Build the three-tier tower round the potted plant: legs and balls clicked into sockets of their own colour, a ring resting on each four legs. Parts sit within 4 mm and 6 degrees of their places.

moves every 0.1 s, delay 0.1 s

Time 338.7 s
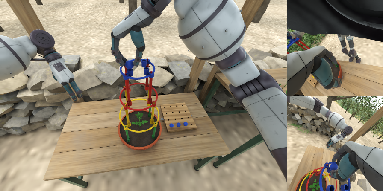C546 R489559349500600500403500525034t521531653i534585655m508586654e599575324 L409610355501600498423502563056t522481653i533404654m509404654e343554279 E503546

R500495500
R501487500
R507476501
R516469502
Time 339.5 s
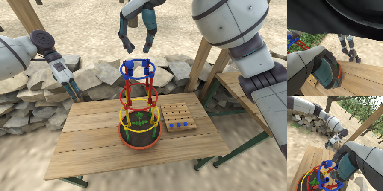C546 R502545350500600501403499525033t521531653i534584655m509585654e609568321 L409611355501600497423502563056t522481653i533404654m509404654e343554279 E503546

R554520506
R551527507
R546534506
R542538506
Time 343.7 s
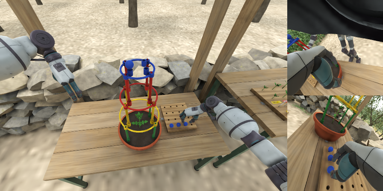C546 R589705374500600500403500524033t521531653i534584655m509585654e630625265 L409610355501600497423502563056t522481653i533404654m509404654e343554279 E503546

R500517500
R500516500
R500512500
R500507500
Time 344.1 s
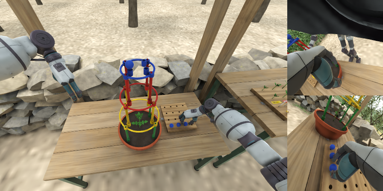C546 R589711374500600500403500525033t521531653i534584655m509585654e627627265 L409611355501600497423502563056t522481653i533404654m509404654e343554279 E503546

hold
hold
Rt500502500i500497500m500498500
Rt500505500i500494500m500495500
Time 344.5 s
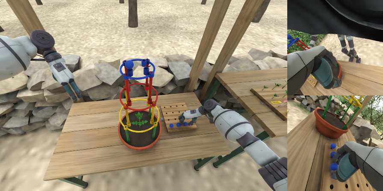C546 R589713374500600500403500525033t521531653i534584655m509584654e627627266 L409610355501600497423502563056t522481653i533404654m509404654e343554279 E503546

hold
Rt500504500i499494500m500495500
Rt500499500i499494500m499500500
Rt500505499i499497499m500498499
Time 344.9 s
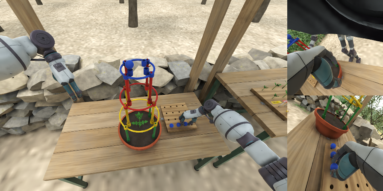C546 R589713374500600500403500525025t521534653i534577655m509580655e627627265 L409611355501600497423502563056t522481653i533404654m509404654e343554279 E503546

Rt501518495i499492497m499493497
Rt502524493i499490496m500489496
R500499500t502519495i499491497m500492497
R500494500t503520494i498490497m500490497
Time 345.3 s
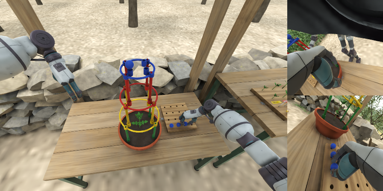C546 R589713374500600500403500525021t521537653i534576654m509579654e627627265 L409611355501600497423502563056t522481653i533404654m509404654e343554279 E503546

R500486500m499490496
R501473500t503522494i498489497m499489496e513489497
R500461500e517485496
R498451500t502523493i498487496m499488496e519483496
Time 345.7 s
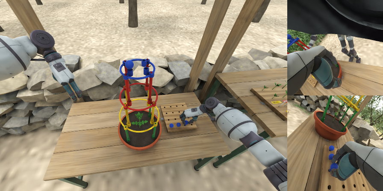C546 R590702374501600500403501525020t521537653i534577655m509578654e632623264 L409610355501600497423502563056t522481653i533404654m509404654e343554279 E503546

R495446500t503526491i498486495m499487495
R490444500t503529489i497484494m499485493
R484444500t504531488m500485493
R479447499t504532489i497484495m500483493
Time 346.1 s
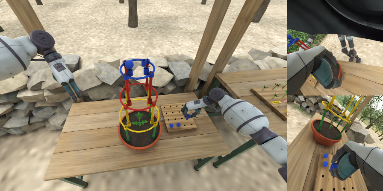C546 R586680374501600501403500525019t522538653i534575654m508578654e638617263 L409610355501600497423502563056t522481653i533404654m509404654e343554279 E503546

R477448499
R475448501
R474449501
R474448502
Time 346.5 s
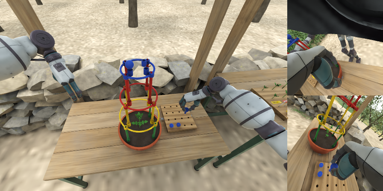C546 R576658374501600501403500525019t522538653i534575655m509578655e640612267 L409611355501600497423502563056t522481653i533404654m509404654e343554279 E503546

R474449502t503528490i497486495m498484493e500487517
R475448503t503525491i498487495m499486493
R476448504t502524492i498488496m499486494
R476447504t502522493i498489496m500487495
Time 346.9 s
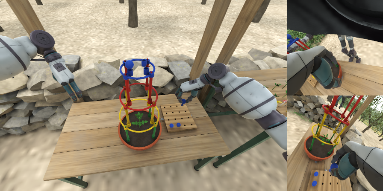C546 R565637375500600500403500525019t522538653i534575655m509578655e639607274 L409610355501600497423502563056t522481653i533404654m509404654e343554279 E503546

R476448504
R477448504
R477447504
R478447504
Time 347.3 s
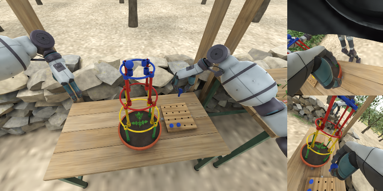C546 R556615376500600500403500525019t522537653i534575655m509578655e635601285 L409610355501600497423502563056t522481653i533404654m509404654e343554279 E503546

R477447504
R477447504
R476447504
R476448503
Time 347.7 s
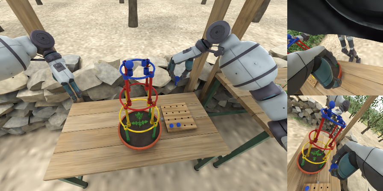C546 R546593378500600500403500525019t522537653i534575655m509578655e629593296 L409610355501600497423502563056t522481653i533404654m509404654e343554279 E503546

R475449502
R474449502
R472450501
R469451500
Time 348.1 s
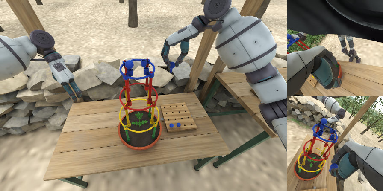C546 R535572378500600500403500525019t522537653i534575655m509578655e621583308 L409610355501600497423502563056t522481653i533404654m509404654e343554279 E503546

R467453498e477470526
R463456496
R460460494
R455467491
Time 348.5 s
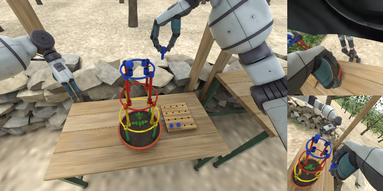C546 R520554377500600500403500525019t522537653i534575655m509578655e611572319 L409611355501600497423502563056t522481653i533404654m509404654e343554279 E503546

R451474488
R448485484
R448494482
R452503481t503524492m499486494
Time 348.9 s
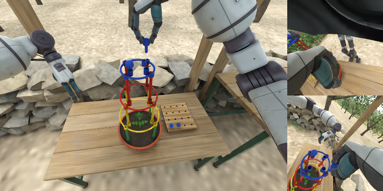C546 R500547371500600500403500525019t522537653i534575655m509578655e598567326 L409611355501600497423502563056t522481653i533404654m509404654e343554279 E503546

R459507483t502523493m499487494
R471508487t502524492m499486494
R483506492t502523493m499487494
R493503496t502524492
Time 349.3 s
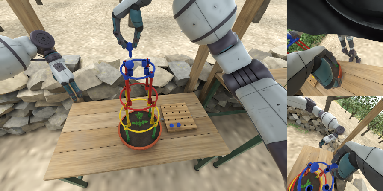C546 R487550366500600500403500525019t522537653i534575655m508578655e591568329 L409611355501600497423502563056t522481653i533404654m509404654e343554279 E503546

R498501499
Rt502523493i498490497
hold
hold
hold
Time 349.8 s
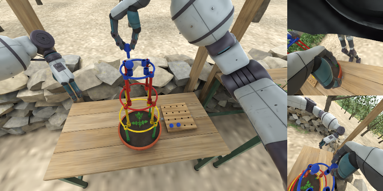C546 R486550365499600500403499525019t522538653i534575655m508578655e590568329 L409611355501600497423502563056t522481653i533404654m509404654e343554279 E503546

hold
R500502497
R500505495
R500507496
R501508498
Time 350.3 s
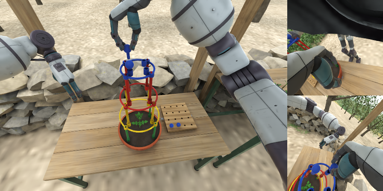C546 R486551364499600500403499525019t522538653i534575655m508578655e591570328 L409611355501600497423502563056t522481653i533404654m509404654e343554279 E503546

R500509500
R500509500
R500508501
R500507501
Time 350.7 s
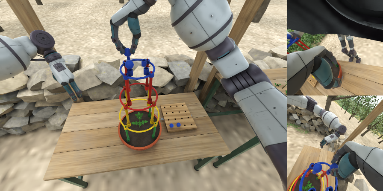C546 R486555364499600500403499525019t522537653i534575655m508578655e592572327 L409611355501600497423502563056t522481653i533404654m509404654e343554279 E503546

hold
hold
hold
hold
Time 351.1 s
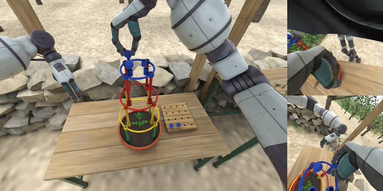C546 R486556364499600500403499525019t522537653i534575655m508578655e592573327 L409611355501600497423502563056t522481653i533404654m509404654e343554279 E503546

hold
hold
Rt501523492
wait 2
R501505500
R501509501
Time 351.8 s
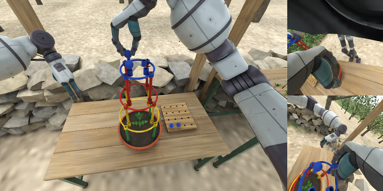C546 R486556364499600500403499525019t522538653i534575655m508578655e592573327 L409611355501600497423502563056t522481653i533404654m509404654e343554279 E503546

R501513501
R500513501
R500514500t501524492i498489496m500487494
R500517501t503528491i498486495
